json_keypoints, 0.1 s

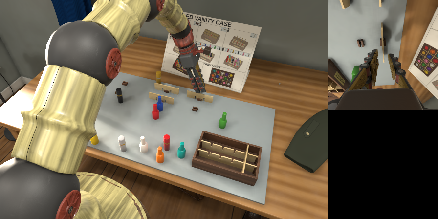R 798 -1 90, 4 -38 -92, 100 10 0, 26. Base. Camera -22 -247 820, 61 32 -72, 45 -89 -1
{"arm": {"points": [793.3, 44.8, 201.3, 775.2, -3.1, 90.4, 820.9, 1.4, 90.5]}, "base": [0.0, 0.0, 0.000]}

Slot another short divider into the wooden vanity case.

{"arm": {"points": [792.8, 44.8, 198.1, 774.6, -3.2, 87.2, 820.3, 1.3, 87.2]}, "base": [0.1, 0.0, 0.000]}
